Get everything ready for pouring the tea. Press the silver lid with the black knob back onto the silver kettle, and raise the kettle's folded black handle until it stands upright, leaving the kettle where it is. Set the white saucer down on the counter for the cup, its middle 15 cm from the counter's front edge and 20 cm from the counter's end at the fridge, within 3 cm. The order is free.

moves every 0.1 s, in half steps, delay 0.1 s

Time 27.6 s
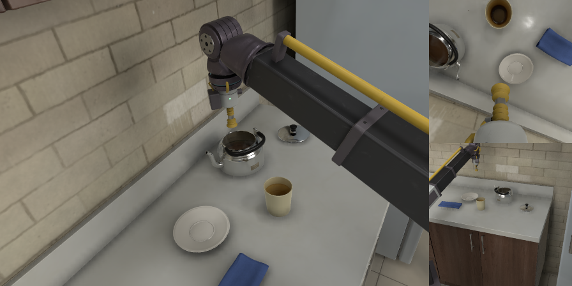C535 R497588395500600500516500401040e513548377

hold
R496508497
R490520494500498500500
R480538488
R471556484500496500500
R463572482500494500500
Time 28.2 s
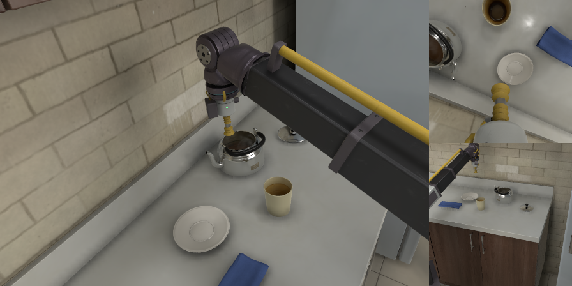C535 R494595393500600500517500401040e510555375

R456582479500492500500
R454588475500494500500
R454590475500494500500
R452592476500494500500
R453588478500494500500
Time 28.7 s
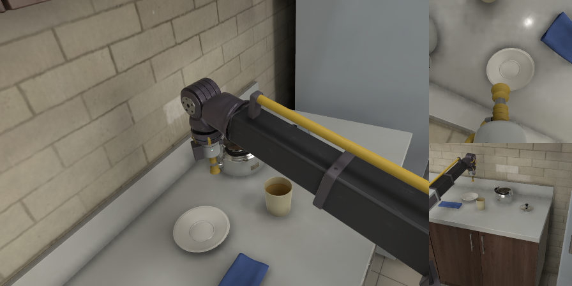C535 R481618387500600500523500403040e499575370

R455588477500492500500
R457590476501492502500
R462582480501494502500
R468570483500496500500
R478556489500496500500
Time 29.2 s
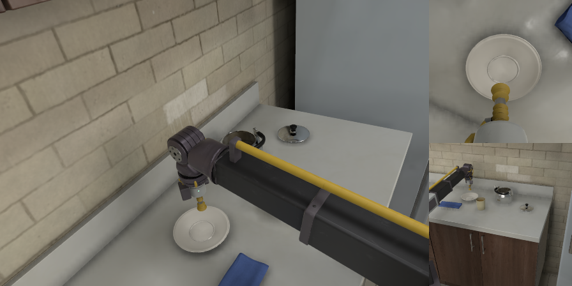C535 R471640381500600500529500404040e490594365

R487544493
R495536496498498501500
R499532498
R500522500
R500510500
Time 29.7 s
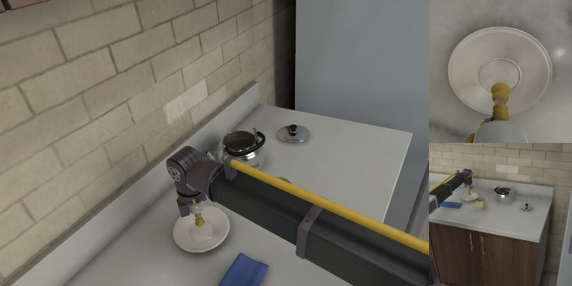C535 R469650380500600500530500405040e488603364

hold
hold
R500500500500500500460
R500510500
R500520500
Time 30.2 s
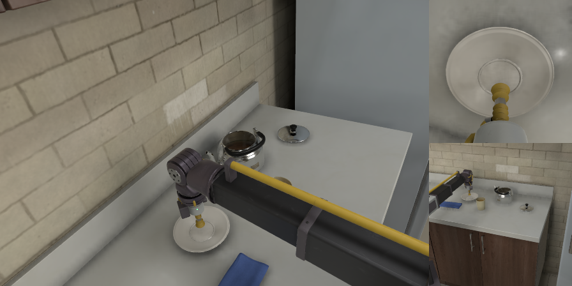C535 R469651380500600500530500405000e488604364

R500528500
R500528500
R500524500
R500518500
hold
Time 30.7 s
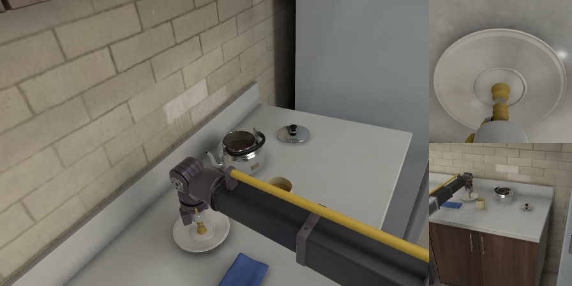C535 R469657380500600500530500405000e488609364

hold
R503492501
R503472501500498500500
R506440503500496500500
R513414507
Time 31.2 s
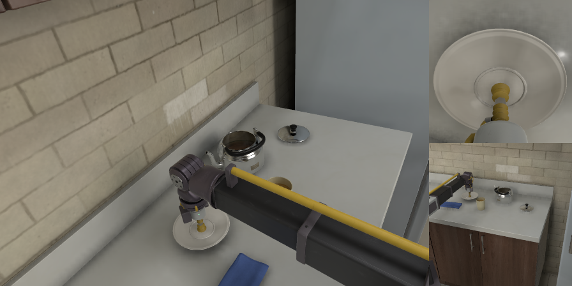C535 R470651381500600500532500405000e489604365

R529406516500496500500
R546410525500496500500
R568428536500496500500
R584448545500494500500
R595472552
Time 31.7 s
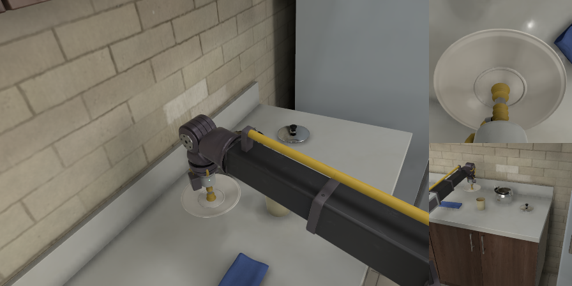C535 R484631388500600500535500406000e502586371

R598488553502496499500
R598498553502496499500
R598500553500494500500
R598500553
R600498552500496500500
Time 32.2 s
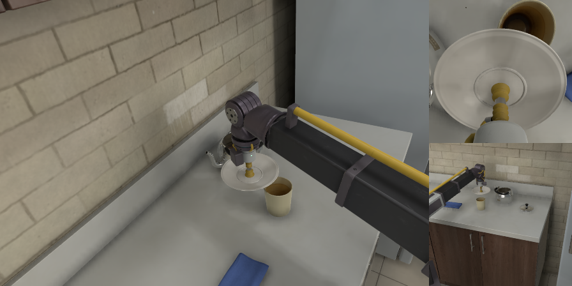C535 R510630402499600500539500408000e525585383

R600498552502496499500
R598500553502494499500
R598500553
R601498554499496498500
R598498553499496498500
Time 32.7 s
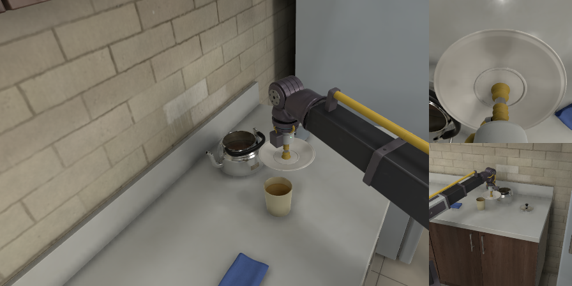C535 R536629416500600500543500410000e548585395

R598498553500494500500
R598500553500494500500
R601500554502496499500
R598500553502496499500
R598502553500496500500
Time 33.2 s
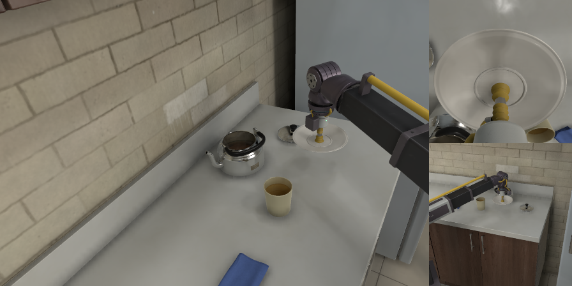C535 R562630431500600500547500412000e570585407

R597512551500496500500
R594526551500496500500
R576542542500494500500
R553558530
R528574514501496497500
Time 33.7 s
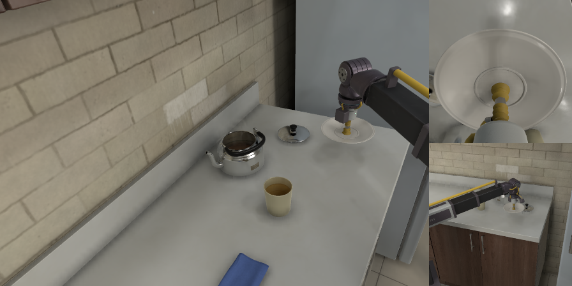C535 R584639442499600500551500414000e589593418

R512580505
R500572500500496500500
R498554501
R500536500
R499522498
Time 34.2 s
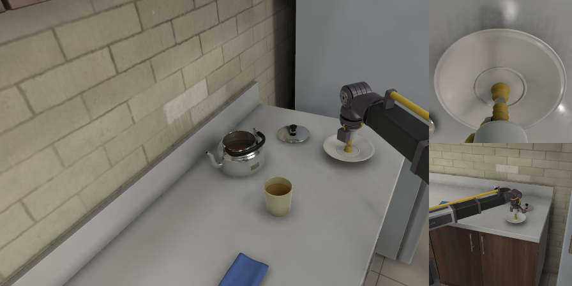C535 R585656443500600500553500415000e590608419

R499510498
hold
hold
R500502500500500500530
hold
hold
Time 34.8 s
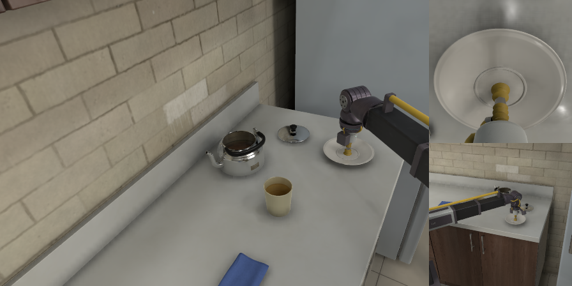C535 R585657443500600500553500415000e590609419

hold
hold
hold
R498492501
R496478505
R488460511500498500500
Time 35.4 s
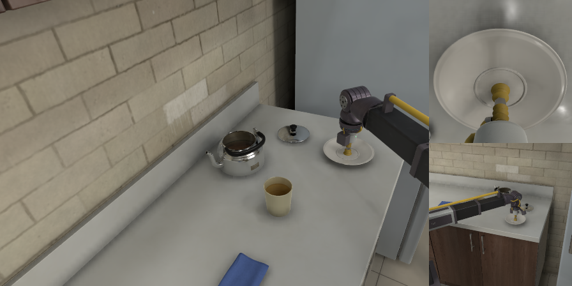C535 R585656443500600500553500415040e590607419

R478442522500496500500
R463436537500494500500
R449438553500494500500
R437452567500494500500
R429468574500494500500
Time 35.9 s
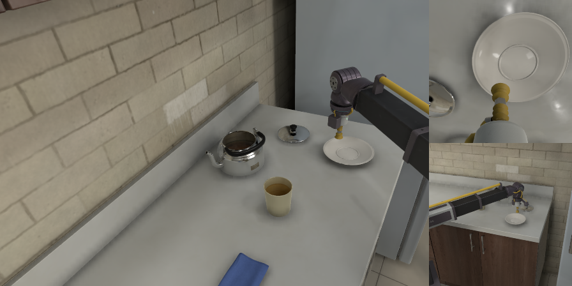C535 R576641453500600500556500417040e580594430

R427486575500494500500
R424494577500494500500
R429500574500494500500
R437502567500494500500
R448506554
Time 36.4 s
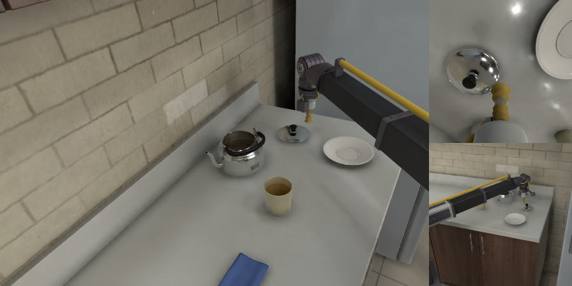C535 R557638472500600500561500420040e562592450

R461512537501498502500
R479518521501498502500
R492522507500498500500
R498520501
hold
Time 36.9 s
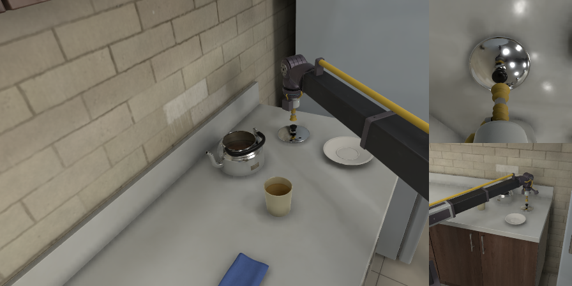C535 R550643479500600500562500422040e557596456

hold
hold
R500510500500500500460
R501518502
R502522503
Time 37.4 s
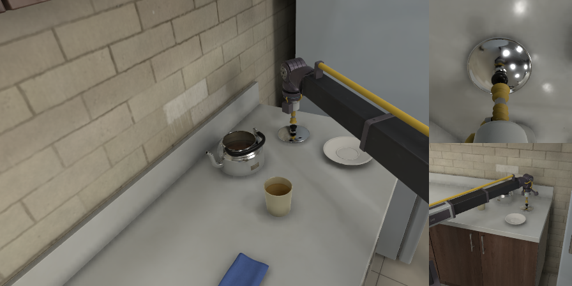C535 R550645479500600500562500422040e558598456

R502522503
R501518502
R500514500
hold
hold
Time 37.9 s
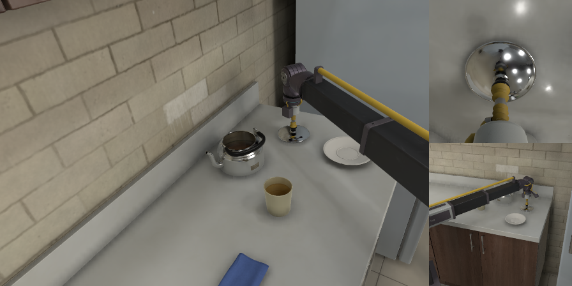C535 R550649480500600500562500422000e558602456

R499494498
R495476496500498500500
R490448494
R485426490500498500500
R475414484500496500500
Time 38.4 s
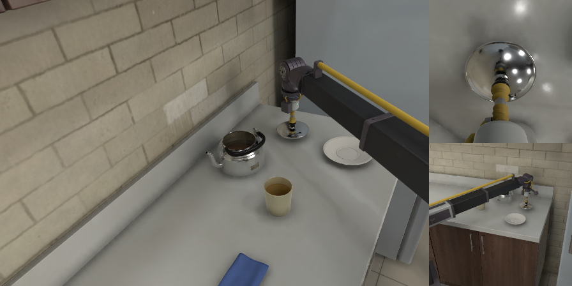C535 R548639479500600500563500423000e556593455

R465406478
R451412470500496500500
R439426465
R424444458500496500500
R418462452
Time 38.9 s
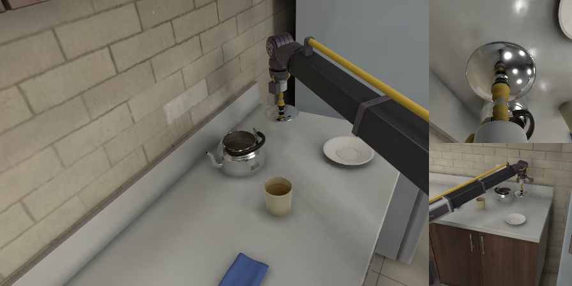C535 R534619470500600500566500425000e544575447

R411478447500496500500
R411490447
R408498446500496500500
R411502447
R421504452498496501500
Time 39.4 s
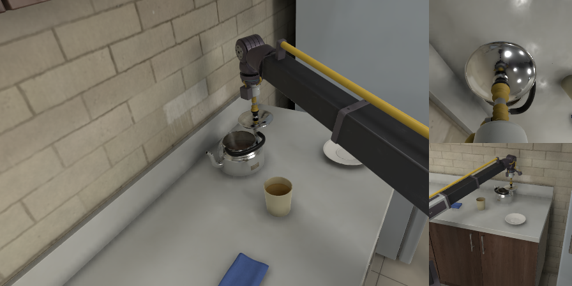C535 R511616456500600500568500427000e522572434

R435506461
R457512476
R473520485
R493526495
R499526498
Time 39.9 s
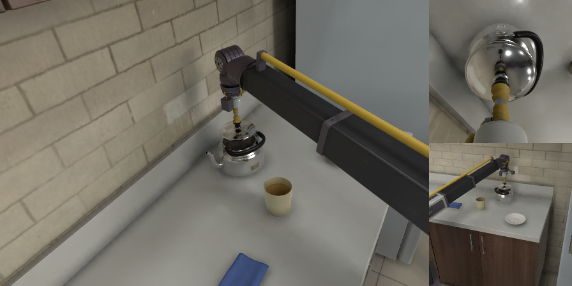C535 R500620450500600500569500428000e513576429

R500516500
hold
hold
R500508500
R500516500
R500518500
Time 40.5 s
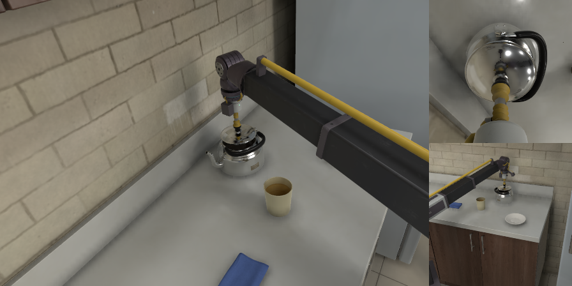C535 R500623450500600500569500428000e513579429

R500516500
R500516500
R500516500
R500514500
R500514500
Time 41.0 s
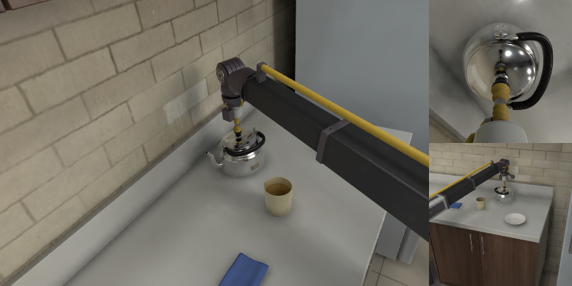C535 R500627450500600500569500428000e513582429

R498514501500498500500
hold
hold
R500504500
R500498500
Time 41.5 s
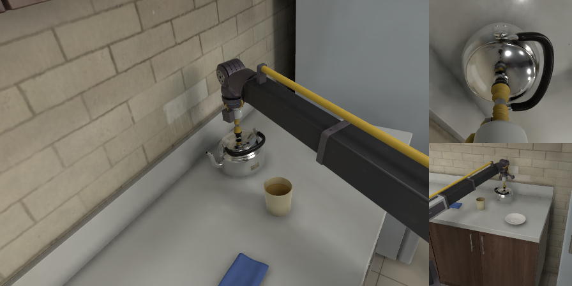C535 R500627449500600500569500428000e513583429

R500496500
hold
hold
R500496500500500500530
hold
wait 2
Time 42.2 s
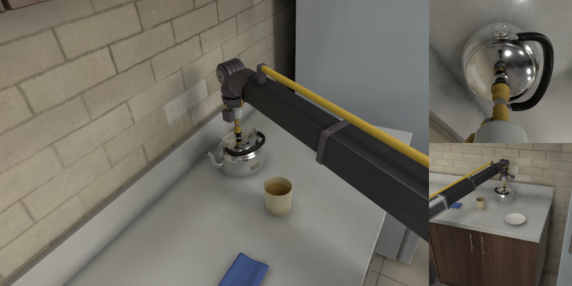C535 R500627449500600500570500428040e513582428

hold
hold
R504494495504500503500
R508482489510500506500
R517478472517500509500
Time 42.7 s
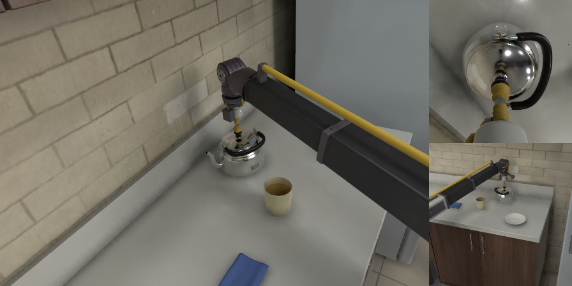C535 R501625449498600503569504428040e515581426

R528482455523500512500
R535494439528500517500
R540504432531500519500
R539516435531500519500
R536528441531500519500
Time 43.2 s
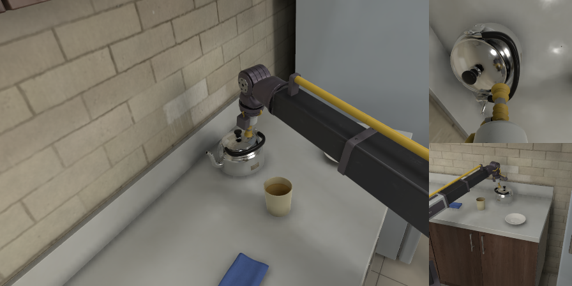C535 R510625434483595527567531433040e531583399

R526544456530500517500
R514558476529500516500
R503560496524500514500
R492550511515500510500
R487534521507500505500
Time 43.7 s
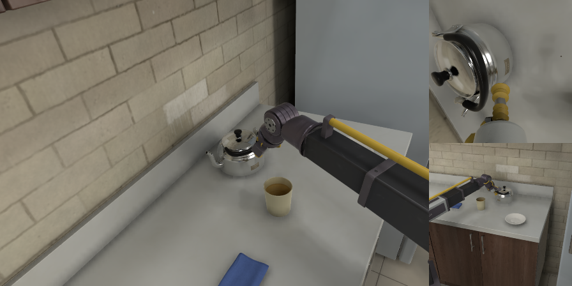C535 R513638429471583548561554442040e540600384

R486522524504500503500
R489512517
R496504509
hold
hold
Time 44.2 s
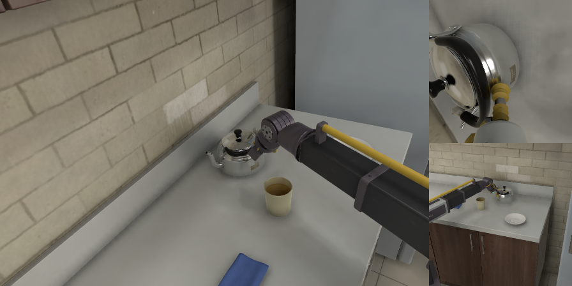C535 R511641432470582549560556443040e538603387

hold
R498486501
R497472504
R495458507
R494450510
R490446515
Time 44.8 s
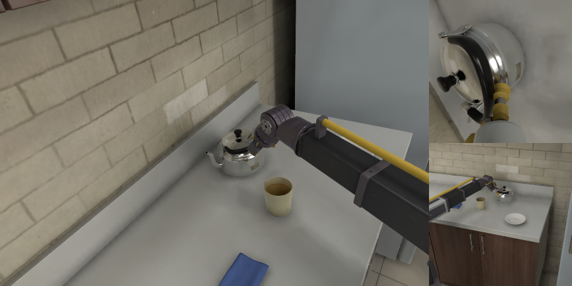C535 R510635433470582549560556443040e538596389

R487448521
R481454531
R477460538
R475470541
R475476541
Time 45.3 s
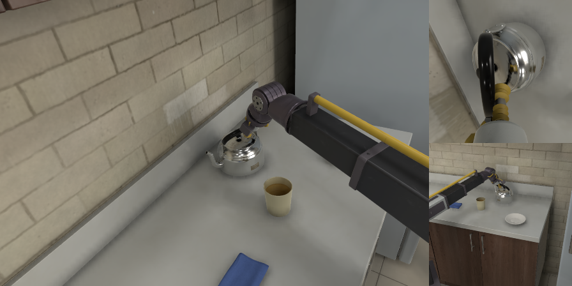C535 R506622441470582549560556443040e532586397

R479484537
R485492527
R492498514
hold
hold
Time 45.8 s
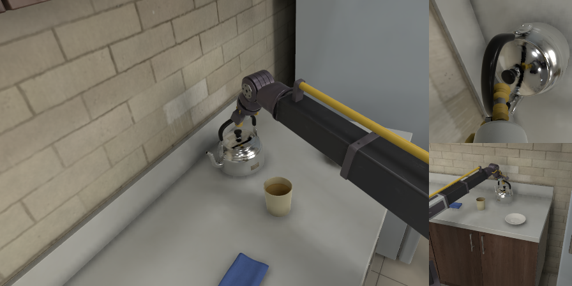C535 R502619448470582549560556443040e529584403

hold
R507498487
R517496472
R526486456
R531472449
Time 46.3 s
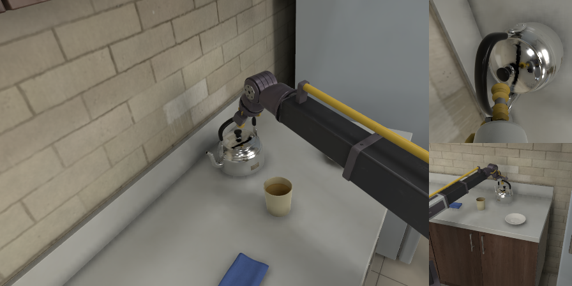C535 R505618443470582549560556443040e532583398

R528448455
R522426465
R515420473
R512426480
R508444486
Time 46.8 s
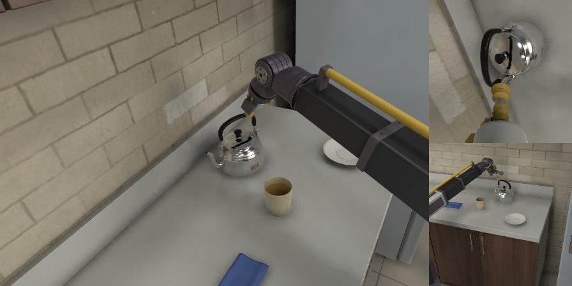C535 R510601433470582549560556443040e537568389

R506464490
R502482495
hold
R500500500
hold
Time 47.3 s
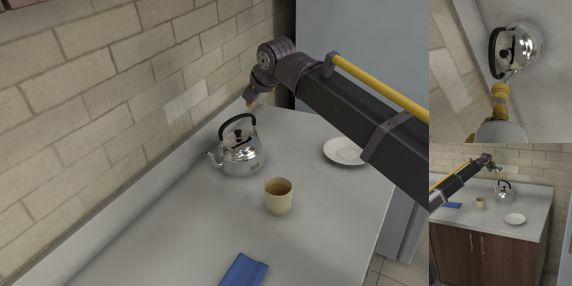C535 R511596432470582549560556443040e538564388

hold
hold
hold
hold
hold
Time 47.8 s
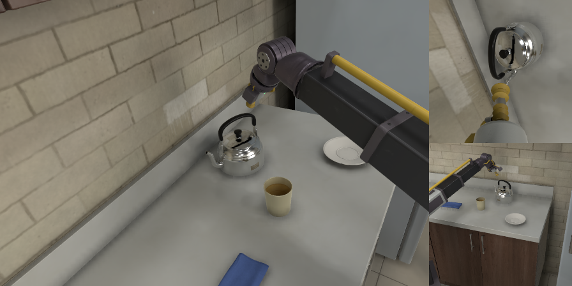C535 R511596432470582549560556443040e538564388

done
